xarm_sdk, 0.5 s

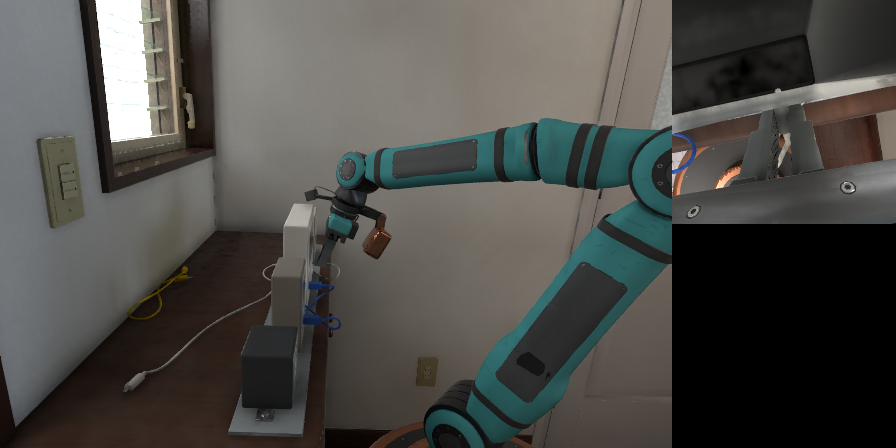R 433 21 53, 27 21 -94, 61 -79 0, 11. Camera -121 713 390, 58 -77 -27, -79 -61 4
arm.set_servo_cartesian([433.5, 20.5, 52.7, 179.7, -20.1, 37.8])
arm.set_gripper_position(85)

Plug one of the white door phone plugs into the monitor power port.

arm.set_servo_cartesian([438.0, 23.2, 52.1, 179.7, -20.2, 37.6])
arm.set_gripper_position(193)
